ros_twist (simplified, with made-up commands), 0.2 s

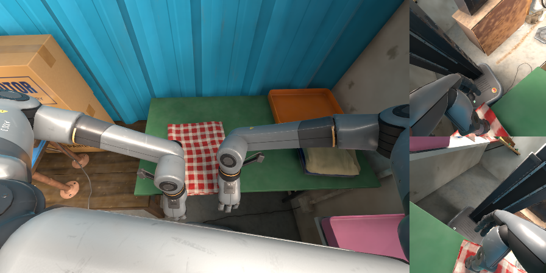R 289 -56 6, 26 3 -97, -96 -12 -26, 57, tips 16 9 124, 27 82 125, 6 83 125, -16 82 121. L 242 130 -1, 42 4 -91, 90 10 42, 55, tips 16 -10 124, 27 -82 125, 6 -82 124, -16 -82 121. Base. Head 8 58. Camera 118 10 639, 53 7 -85, 14 -99 0

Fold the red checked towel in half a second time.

right_twist: {linear: {x: -0.028, y: -0.011, z: -0.017}, angular: {x: 0.08, y: -0.54, z: 0.07}}
right_gripper: {position: 0.041}
right_thumb: {thumb_x: 0.003, thumb_y: 0.007, thumb_z: 0.000}
right_index: {index_x: 0.000, index_y: 0.000, index_z: 0.000}
right_middle: {middle_x: 0.000, middle_y: 0.000, middle_z: 0.000}
right_ring: {ring_x: 0.000, ring_y: 0.000, ring_z: 0.000}
left_twist: {linear: {x: -0.008, y: -0.002, z: -0.010}, angular: {x: 0.04, y: -0.28, z: 0.13}}
left_gripper: {position: 0.052}
left_thumb: {thumb_x: 0.005, thumb_y: -0.002, thumb_z: 0.000}
left_index: {index_x: 0.000, index_y: 0.000, index_z: 0.000}
left_middle: {middle_x: 0.000, middle_y: 0.000, middle_z: 0.000}
left_ring: {ring_x: 0.000, ring_y: 0.000, ring_z: 0.000}
cmd_vel: {linear: {x: 0.000, y: 0.000}, angular: {z: 0.00}}
head: {pan: 0.00, tilt: 0.00}
